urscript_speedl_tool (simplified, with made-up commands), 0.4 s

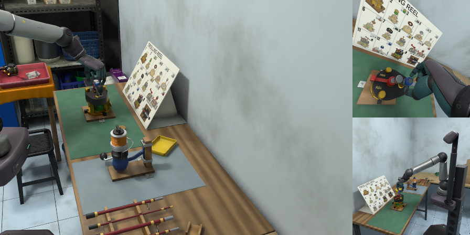R -331 620 1432, 1 100 0, 100 -1 5, 21, tips 15 22 125, 15 72 125, 6 43 74, -10 41 65, -22 39 59. Base. Camera 794, 1 48 88, 100 -3 0

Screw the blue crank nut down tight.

speedl(in_tool([-0.022, -0.017, -0.130, 0.00, 0.00, 0.00]), a=5)
rq_move(108)
set_thumb([0.000, -0.070, -0.002])
set_index([0.000, 0.069, -0.001])
set_middle([0.000, 0.000, 0.000])
set_ring([0.000, -0.002, 0.002])
set_little([0.000, 0.000, 0.000])
set_base([0.000, 0.000, 0.000])
